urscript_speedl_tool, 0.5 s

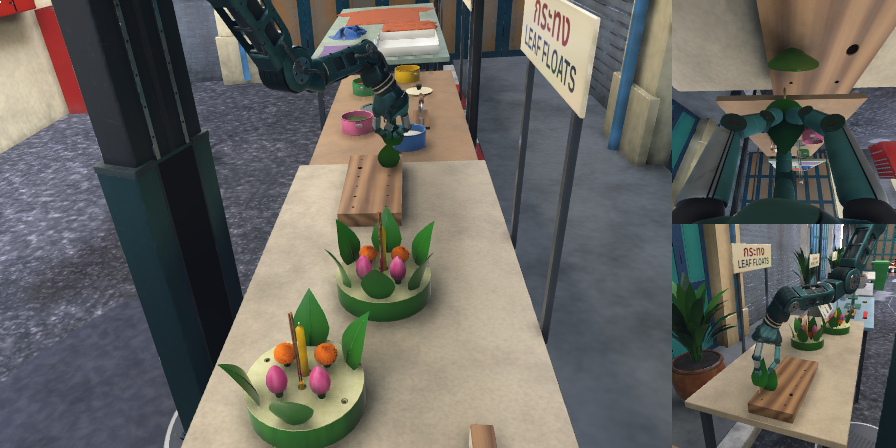R 113 505 1355, 7 88 46, -79 -23 57, 6, tips 0 -11 151, 10 6 151, -11 6 153. Base. Camera 629, -4 50 87, 100 8 0

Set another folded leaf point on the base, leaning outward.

speedl(in_tool([0.022, -0.217, -0.130, 0.30, -0.19, 0.41]), a=5)
rq_move(255)
set_thumb([0.000, 0.000, 0.000])
set_index([0.000, 0.000, 0.000])
set_middle([0.000, 0.000, 0.000])
set_base([0.000, 0.000, 0.000])
